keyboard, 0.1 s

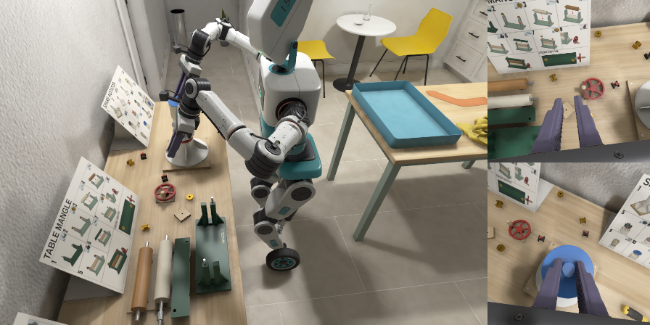R -277 676 1103, -44 87 -22, -45 0 89, 22. L -245 680 759, -43 90 -8, -18 1 98, 19. Base. Camera 1791, 1 69 72, 100 -1 0

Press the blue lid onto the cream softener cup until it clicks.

R> f2 x22
